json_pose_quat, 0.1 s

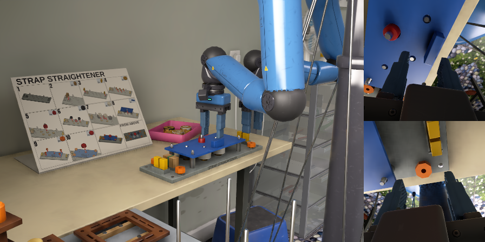R 206 -101 71, 0 0 -100, -28 -96 0, 56. L 275 75 87, 0 -1 -100, -99 12 0, 42. Base. Camera -185 1143 404, 46 -86 -24, -88 -47 0
{"right": {"position": [0.206, -0.101, 0.071], "rotation": [0.002, 0.990, -0.143, 0.000], "gripper": 0.056}, "left": {"position": [0.275, 0.075, 0.087], "rotation": [0.001, 0.665, -0.747, 0.003], "gripper": 0.042}, "base": [0.000, 0.000, 0.000]}

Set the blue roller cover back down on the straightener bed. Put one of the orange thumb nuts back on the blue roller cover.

{"right": {"position": [0.206, -0.100, 0.061], "rotation": [-0.001, 0.990, -0.144, 0.000]}, "left": {"position": [0.304, 0.105, 0.094], "rotation": [0.000, 0.774, -0.633, 0.003]}}
